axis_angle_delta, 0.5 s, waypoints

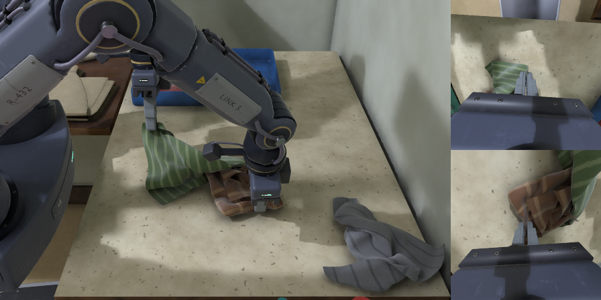R 535 -83 24, 3 24 -97, 6 97 24, 6. L 338 119 83, -2 -22 -97, 11 97 -22, 2. Base. Camera 398 -712 611, 9 80 -59, 99 -11 0

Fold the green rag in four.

right position: 0.0 0.0 0.0; rotation: 0.54 0.31 -0.78 0.1; gripper: 0.6
left position: -0.2 3.7 -4.3; rotation: -0.99 0.15 -0.06 2.6; gripper: 0.3
